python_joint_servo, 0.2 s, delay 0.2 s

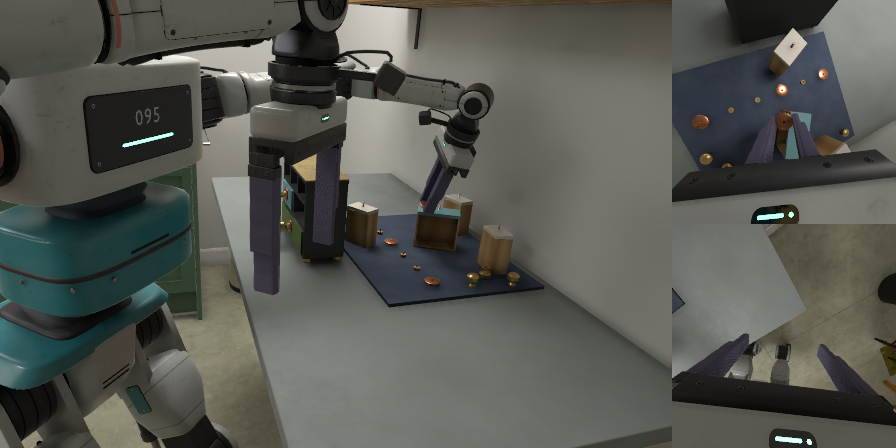R joints 116 28 -93 96 -66 97 -111, 430 -97 260, 0 0 -100, 0 -100 0, 128. L joints 106 59 -112 62 91 -104 28, 441 561 130, -30 18 -94, -43 85 30, 30. Torso joints 326. Base. Camera 651 -564 497, -33 87 -36, 92 38 6
right.servo_j([2.030, 0.484, -1.623, 1.669, -1.150, 1.688, -1.940])
right.gripper.move(0.128)
left.servo_j([1.843, 1.035, -1.961, 1.080, 1.583, -1.811, 0.490])
left.gripper.move(0.030)
torso.move(0.326)
base.move(0.000, 0.000, 0.000)

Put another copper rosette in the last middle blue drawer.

right.servo_j([2.029, 0.483, -1.624, 1.670, -1.151, 1.687, -1.940])
left.servo_j([1.856, 1.166, -1.902, 1.028, 1.642, -1.650, 1.011])
left.gripper.move(0.022)
